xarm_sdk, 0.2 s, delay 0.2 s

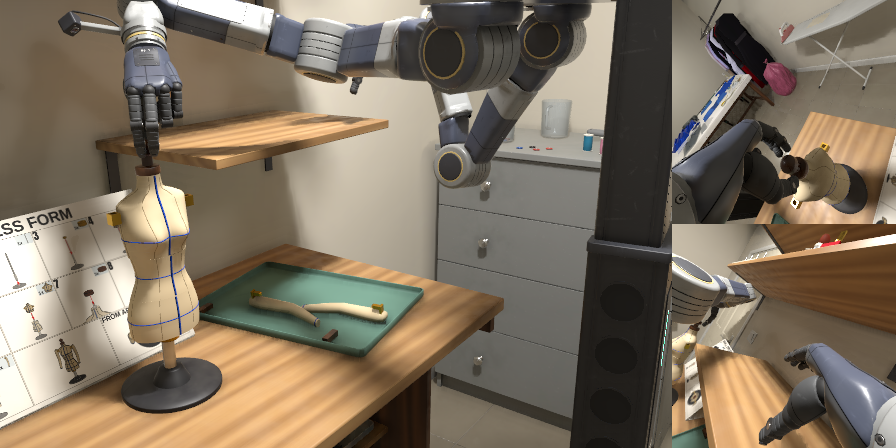R 484 -98 465, 38 55 -74, 57 49 66, 96, tips 15 -12 123, 21 106 124, 4 106 125, -13 107 122, -28 104 102. L 498 394 397, 0 1 -100, 76 -65 -1, 36, tips 15 -21 124, 23 -72 126, 6 -72 125, -10 -40 66, -21 -39 59. Base. Camera -227 1043 560, 51 -81 -30, -85 -52 -3
right.set_servo_cartesian([483.5, -97.9, 465.3, 138.4, -7.0, 137.3])
right.set_gripper_position(850)
right.move_thumb(14.9, -12.0, 123.1)
right.move_index(21.1, 105.6, 124.2)
right.move_middle(4.0, 106.3, 125.3)
right.move_ring(-12.5, 106.7, 121.6)
right.move_little(-28.1, 104.4, 102.2)
left.set_servo_cartesian([498.2, 393.7, 396.9, -179.5, -0.3, 49.4])
left.set_gripper_position(321)
left.move_thumb(15.3, -21.1, 124.2)
left.move_index(23.3, -72.4, 125.6)
left.move_middle(5.9, -72.4, 125.4)
left.move_ring(-9.8, -40.4, 65.9)
left.move_little(-21.1, -38.9, 59.5)
base.move(0.0, 0.0, 0.0)

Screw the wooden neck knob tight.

right.set_servo_cartesian([484.3, -97.3, 465.0, 138.4, -7.1, 137.3])
left.set_servo_cartesian([499.8, 393.4, 396.3, -179.9, -0.2, 49.4])
left.set_gripper_position(185)
left.move_thumb(15.4, -27.7, 124.2)
left.move_index(23.3, -62.3, 125.6)
left.move_middle(6.6, -63.4, 125.4)
left.move_ring(-9.8, -40.4, 65.0)
left.move_little(-20.8, -38.9, 59.5)
